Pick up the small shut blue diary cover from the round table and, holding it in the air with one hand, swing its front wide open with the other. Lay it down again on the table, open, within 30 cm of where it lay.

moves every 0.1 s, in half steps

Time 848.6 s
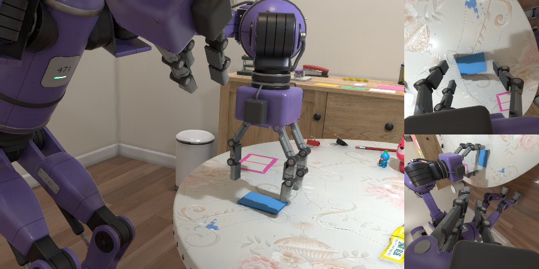C515 R496509373517563576444569455018e408480360 L527561414500600500416500555096e531495498

L501522502
L503532503
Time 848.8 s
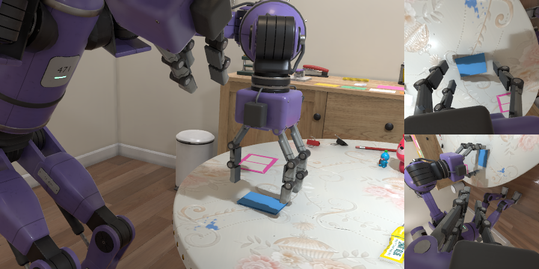C515 R496509373518563575444569455018e408480360 L527563414500600500416500554096e530497498

L504532505
L503526503
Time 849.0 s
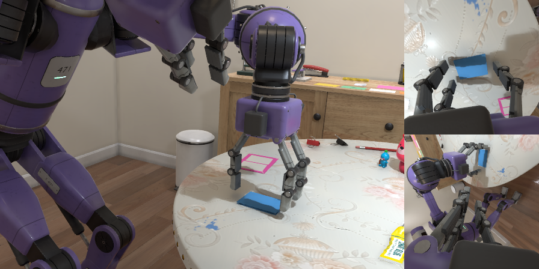C515 R496509373517563575444569455018e408480360 L528566414500600500416500555096e531499498

L500518500
L499510498
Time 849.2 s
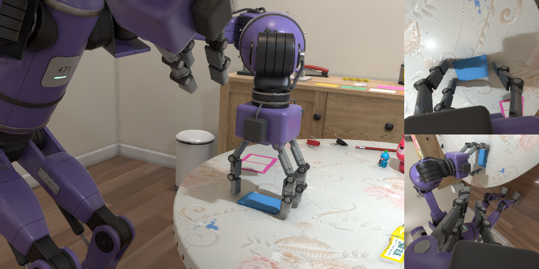C515 R496509373517563575444569455018e408480360 L528568415500600500416500554096e530500498

L500504500500502500500
hold
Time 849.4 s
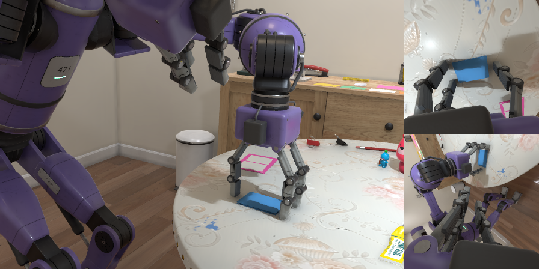C515 R496509373517563575444569455018e408480360 L527569414500600500416500555096e530500498

hold
L500498500500500500473
hold
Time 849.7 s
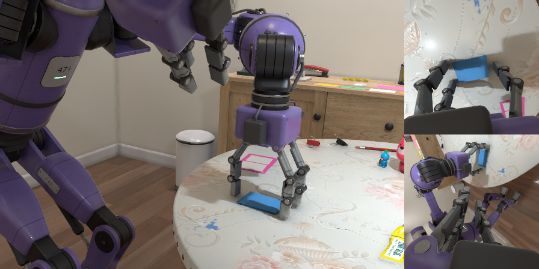C515 R496509373518563575444569455018e408480360 L528569415500600500417500555096e530500498

L500500500
hold
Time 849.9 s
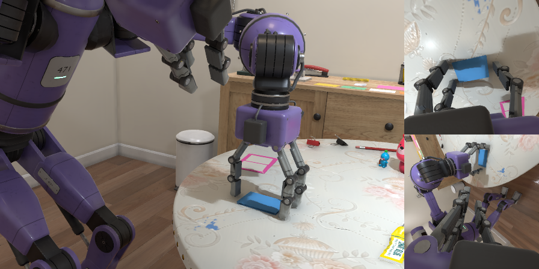C515 R496509373518563575444569455018e408480360 L528569415500600500417500555091e530500498

hold
hold
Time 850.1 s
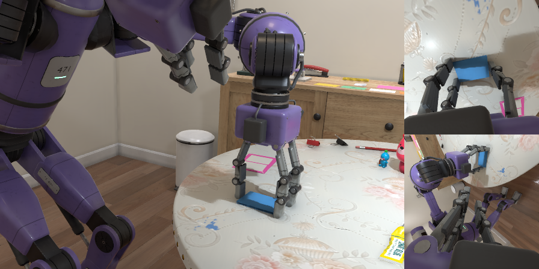C515 R496509373518563575444569455018e408480360 L528568415500600500417500555075e530500498

L500504500500500500500
hold
L500500500500500500492
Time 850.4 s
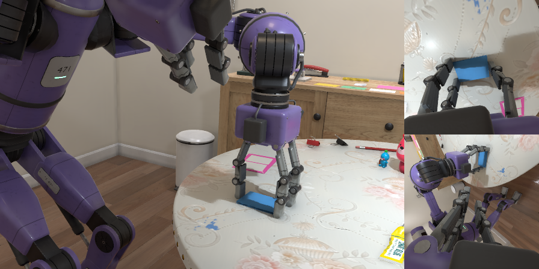C515 R496509373518563575444569455018e408480360 L528568415500600500417500555075e531500499

L500488500
R501500502 L500474500498500501500
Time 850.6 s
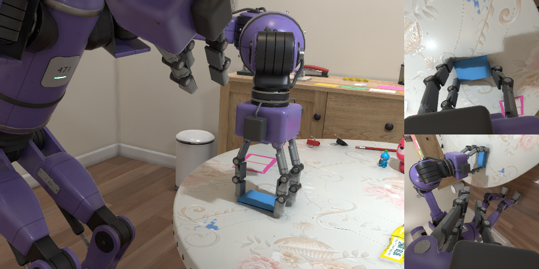C515 R496509373517563575444569455018e408480360 L528567415500600500417500555075e531500499

R505500509 L500460503497498505500
R511500519 L500452506491496511500e511478525
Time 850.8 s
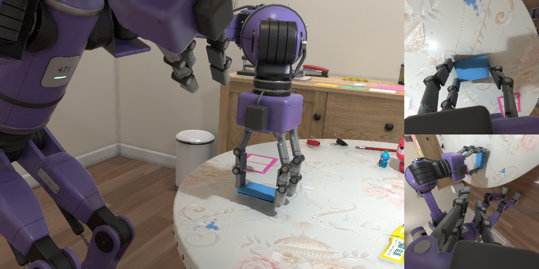C515 R497509374518563575444569455018e408480360 L527562415498600498416499554075e531498500

R519500531 L501446510486496517500
R524500540 L500442513482494523500
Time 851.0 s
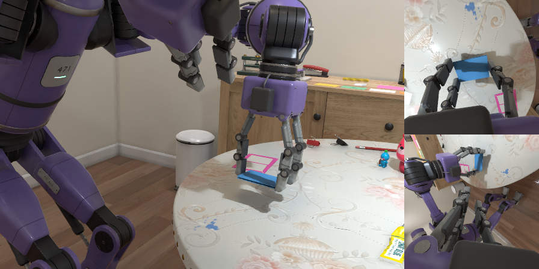C515 R499509378518563575444569455018e409480360 L527556416491599492415497553075e533496504

R529500546 L499442517481492527500
R531500549 L501440517478492529500
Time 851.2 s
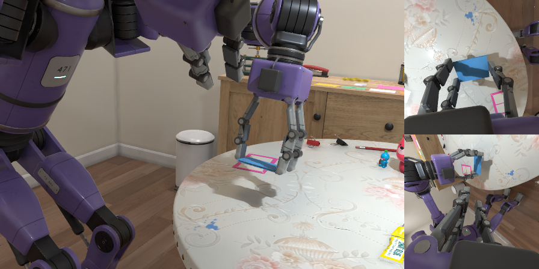C515 R502509383517563575444569455018e410481360 L527549418481597483414492551075e534495511

R530500551 L500440516476494528500
R531500552e517496501 L500442518476492528500
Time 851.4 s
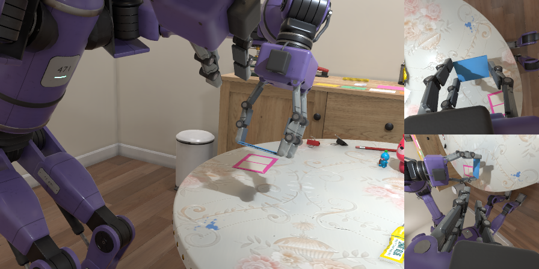C515 R505509389517563575444569455018e412481360 L527543420472593474414488550075e536496517

R530500551 L499442517478492529500e508504559
R530500551 L501444517476492531500
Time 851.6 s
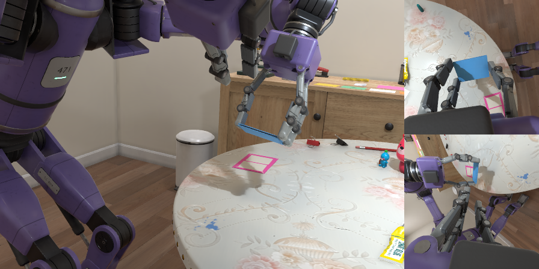C515 R508509393517563575444569455018e415480361 L527538421466588467414484548075e537497524

R531500549 L500446516476492531500
R533500551 L500450516476492531500
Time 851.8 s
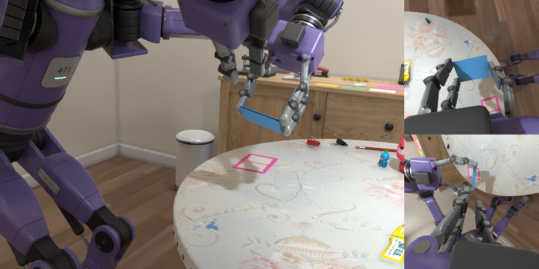C515 R512509400517563575444569455018e417481361 L527530423456578456415478547075e537498530

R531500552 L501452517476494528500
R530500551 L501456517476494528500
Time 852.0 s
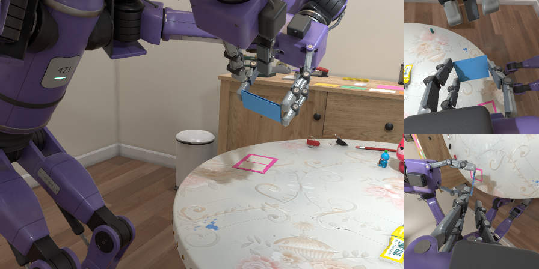C515 R515509405517563575444569455018e420481362 L527526425451571450415475547075e537501535

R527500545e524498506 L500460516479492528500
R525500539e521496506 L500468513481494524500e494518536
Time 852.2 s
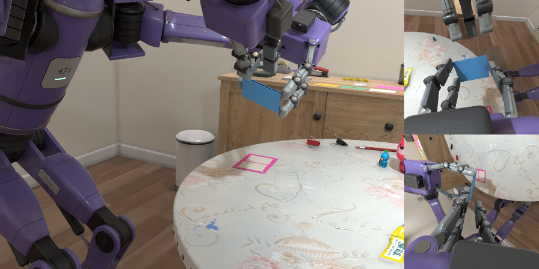C515 R518510411517563575444569455018e423481363 L527521427445560442417469547075e536504540

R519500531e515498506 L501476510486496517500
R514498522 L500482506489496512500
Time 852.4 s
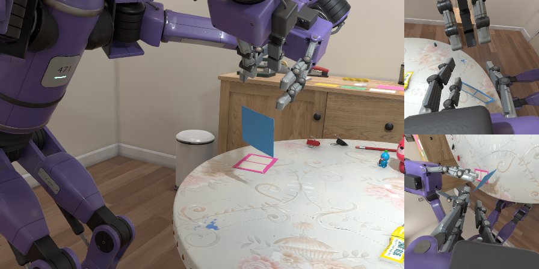C515 R520509414517563575444569455018e425481363 L527518428442553438418467547067e535504543

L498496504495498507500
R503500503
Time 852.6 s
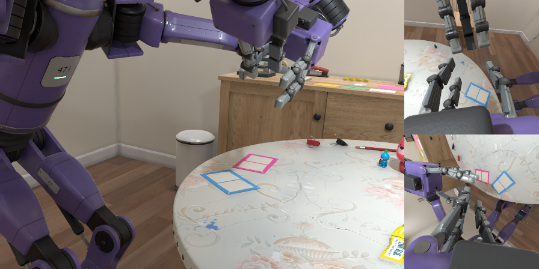C515 R521509415517563575444569455018e426481364 L527518428442551437419466547067e535506544

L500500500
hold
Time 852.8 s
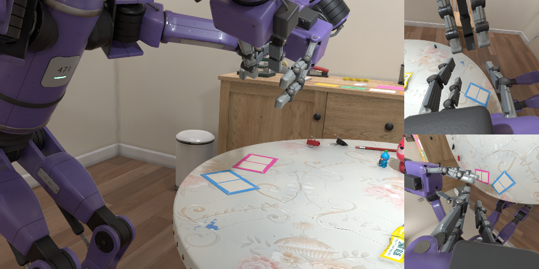C515 R521509415517563575444569455018e426481364 L527518428442551437419466547067e535506544

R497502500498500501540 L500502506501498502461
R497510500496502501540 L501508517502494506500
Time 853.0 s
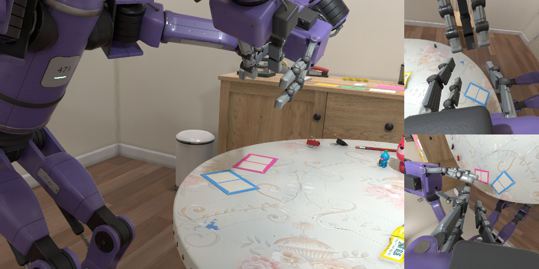C515 R520510415517564575444569454018e426481364 L527518429442551437419465546067e535506545

R493518501493504504540 L502514530503488510500
R490526503488506507540 L499520540506482513500
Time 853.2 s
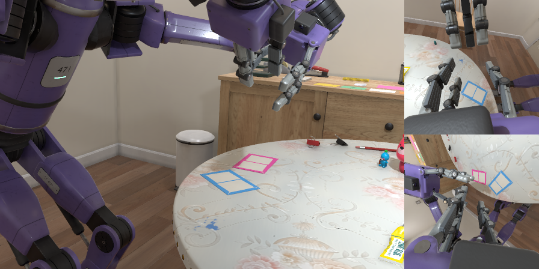C515 R520512415517567572442566453039e425481363 L528520433443550434418461541063e534507549

R490530506485506507540 L497526547509476516500
R489534509482508507536 L494530549510474521500
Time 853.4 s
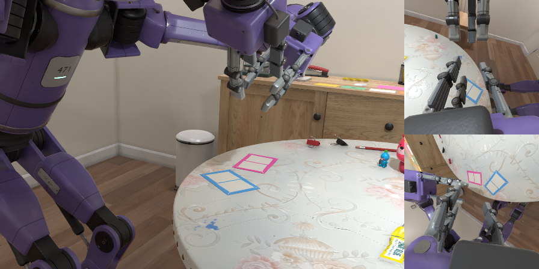C515 R519516416517571568439562451058e425480363 L527523438447548430417454531031e532507557

R489540509481508508500 L490530547511474522500
R491540511481508508500 L488532544511472522500
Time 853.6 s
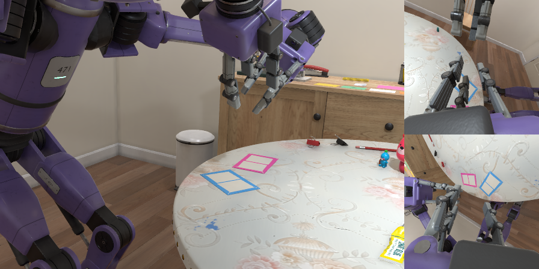C515 R517520417517577562435556448063e424479363 L526526443450547427418446521028e530506565

R490538513481508508500 L487534540511472522500e473478567
R492538515481508508500 L484532537511472522500
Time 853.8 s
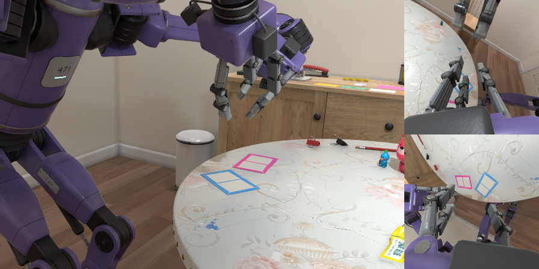C515 R516524419517582555432550447084e424478363 L524530447455546423422439510028e526504573

R493540516481508508500 L483532533510472521500
R494540518481508508500e515488508 L480534530510472521500
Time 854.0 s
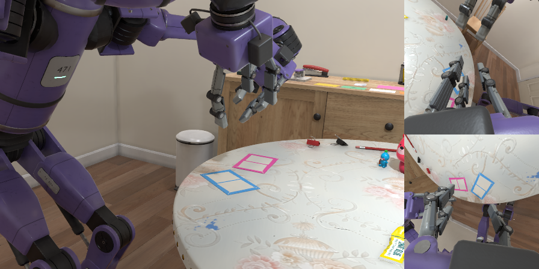C515 R516529420516586549429544446084e425478364 L522534451460545420426432499028e523501579

R494538518481508508500e515486508 L479532528511472522500
R494538521482508510500e521490509 L477532525511472522500
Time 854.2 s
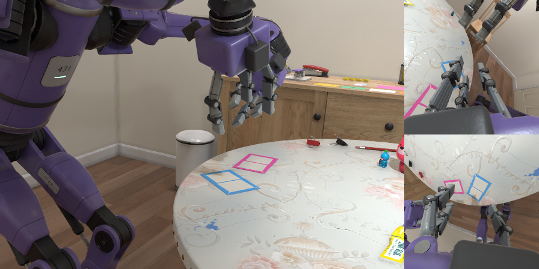C515 R515533422514590542426538445084e427476365 L520537454465545418433427488028e520498584

R495538522482508510500e529492512 L474534522511472522500
R498536523481508508500 L474532519510472521500
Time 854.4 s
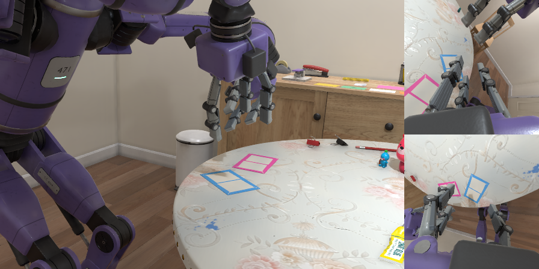C515 R515537425512593535423531445084e430475366 L517541456470545416441422479028e518496587

R497540524481508508500 L473532518511472522500
R498538525482508507500 L470532515511472522500
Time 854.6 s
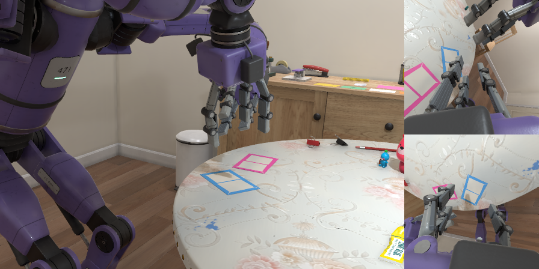C515 R514542428510595528420525445084e434475368 L514544458475546415451418470028e516493590

R498538525482508507500 L471532512511472522500
R499538527481508508500 L471534512511472522500
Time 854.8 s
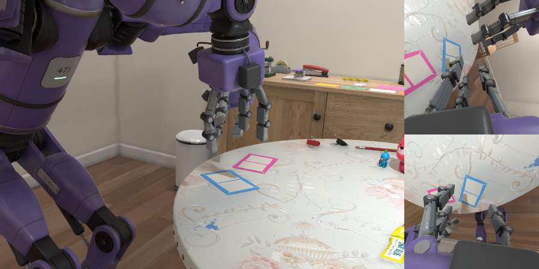C515 R514546430509597521418519447084e438474370 L511548459481548414462416462028e516490590

R499534524482508507500 L475528511510476518500
R500522516488506505500 L480518507506484513500
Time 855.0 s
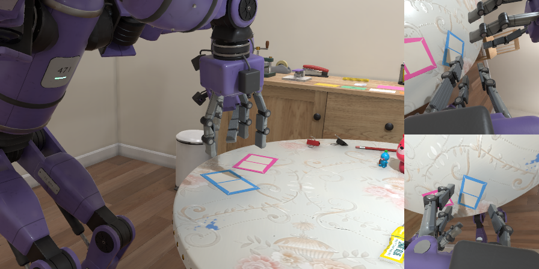C515 R514549433507599515416513448084e443474372 L508551460485549414470415457028e516487590

R499516508493504504500 L485512504505490509500
R499512508494502502500 L487512503504492507500
